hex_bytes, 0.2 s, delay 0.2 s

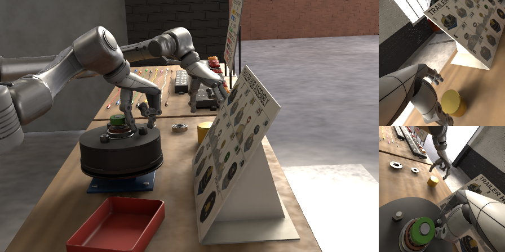R -131 342 1109, 0 100 0, 79 0 61, 17, tips 15 27 134, 17 73 135, 7 48 81, -11 44 71. L 38 388 1371, 0 100 0, -87 0 50, 89, tips 10 1 134, 25 -104 135, 6 -104 136, -11 -43 71. Base. Camera 487, -1 30 95, 100 4 0

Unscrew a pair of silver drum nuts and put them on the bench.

800800800800800800D598008008008008008008008008008008008007F77F77F880080080024A800800800800800800800800800800800800800800800
